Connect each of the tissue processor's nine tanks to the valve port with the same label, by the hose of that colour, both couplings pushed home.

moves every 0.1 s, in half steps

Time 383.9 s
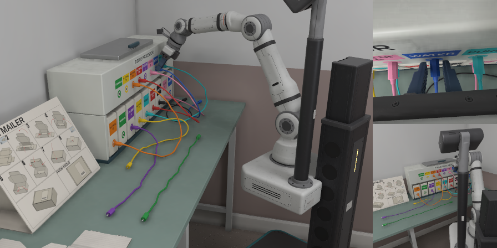C521 R467621751449585514526500596024e568561684

R511486496
R525474498500502500500
R543464509502510499500
R558462527501522497500
R574470551501538497500
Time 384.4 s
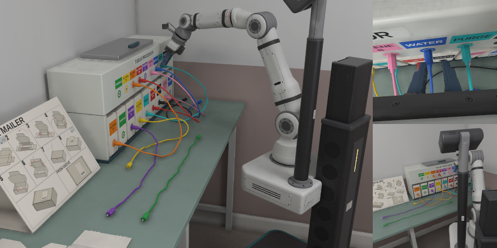C521 R474614753451585518533499594024e573558681

R583484571501548497500
R585496583501554497500
R584498586501554497500
R582502586503554497500
R582502588503554497500
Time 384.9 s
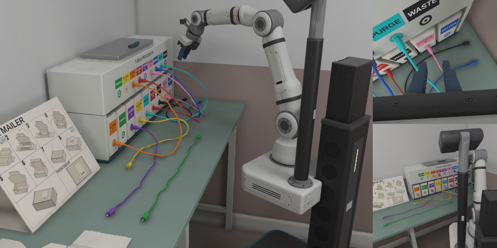C521 R496612774465586538571498570024e579556682

R582502588501554497500
R582504588501554496500
R580510587501554496500
R572526581501554496500
R559554569501554496500
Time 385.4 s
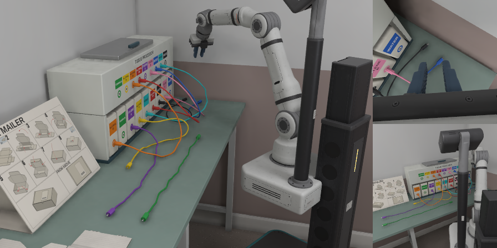C521 R514614794486586549594495534024e578560691

R539580552501552496500
R517598532501550496500
R499606517501550497500
R492610507499550498500
R489606504499550498500
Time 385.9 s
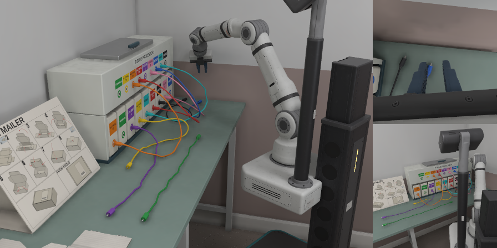C521 R521640804514586549599492485024e568570702

R491596503499544498500
R488584502499538498500
R488576502499534498500
R488568502499530498500
R490556501500522500500
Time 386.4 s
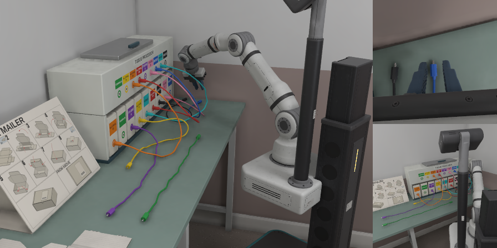C521 R518660804530586541589490455024e556583712

R492538503498512501500
R496520501
hold
hold
hold
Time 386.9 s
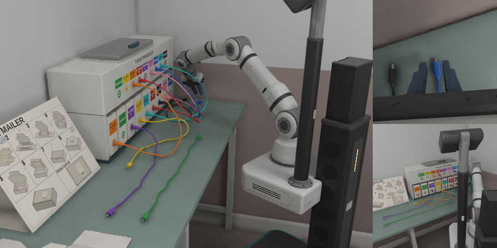C521 R517667804533586538585489449024e554587714

R497516497498496494500
R496532493496492487500
R497544491496492487500
R502540493496496493500
R505530496
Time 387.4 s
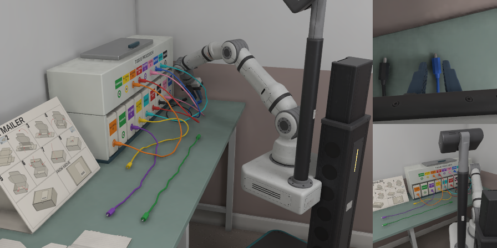C521 R516674803538585537586482453024e551591715

R504522499
hold
hold
hold
R500500500500500500476
hold
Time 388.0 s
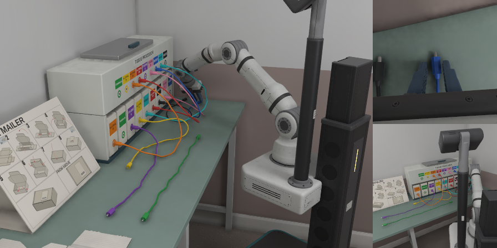C521 R517677803538585536586481453024e551592716

hold
hold
hold
hold
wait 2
R498484501
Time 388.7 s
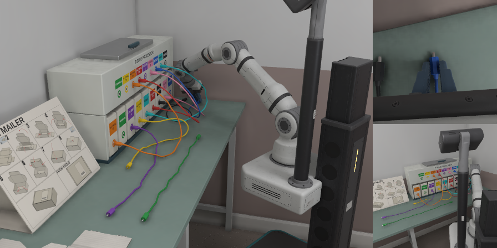C521 R517677803538585536586481453014e551592716

R496466501
R494442502
R494424502
R502406499
R513394496
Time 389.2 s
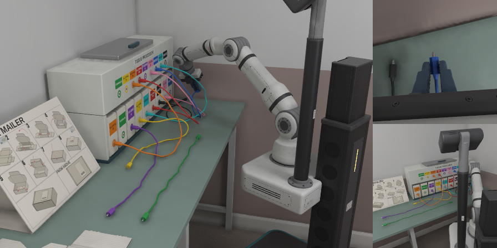C521 R516659803538585536586482453014e553588713

R527392491500498500500
R537398483500492500500
R544420473501476502500
R549444463501460504500
R546474455501450504500
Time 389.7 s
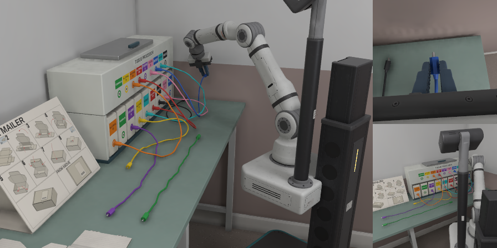C521 R525639798530585542593483467014e565571702

R537496454502446506500
R509522463502446506500
R480536479500446506500
R454546496497446505500
R448542507497446505500
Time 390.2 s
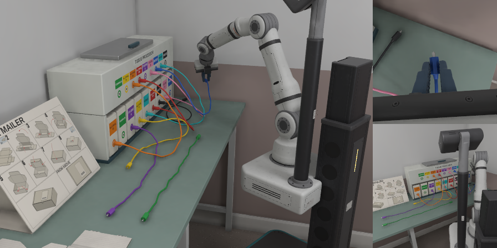C521 R525645791503586551598488514014e576561691

R445538512498446507500
R444536515498444507500
R442536517497444505500
R442536515497444505500
R442534515497444505500
